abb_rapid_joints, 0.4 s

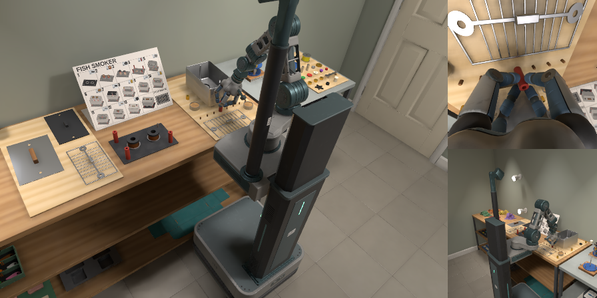R joints 75 -74 17 135 -14 10 -37, 454 -84 67, 28 24 -93, 70 60 37, 20, tips 0 -19 158, 19 0 158, 0 20 158, -17 0 158. Torso joints 594. Base. Camera -636 827 1063, 55 -48 -68, -59 -80 9
MoveAbsJ [74.8,-74.0,17.4,135.1,-14.3,10.3,-36.7], vmax, fine, tool0;
g_MoveTo 20.4;
Set_thumb [0.0,-19.2,157.7];
Set_index [18.8,0.0,157.8];
Set_middle [0.0,20.2,157.5];
Set_ring [-16.9,0.0,158.0];
Set_torso [594.0];
Set_base [0.0,0.0,0.0];

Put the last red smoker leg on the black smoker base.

MoveAbsJ [74.4,-73.9,7.8,134.4,-14.9,20.3,-33.7], vmax, fine, tool0;
g_MoveTo 0.0;
Set_thumb [0.0,-2.7,149.0];
Set_index [-3.9,0.0,144.2];
Set_middle [0.0,-3.5,145.0];
Set_ring [6.6,0.0,144.3];
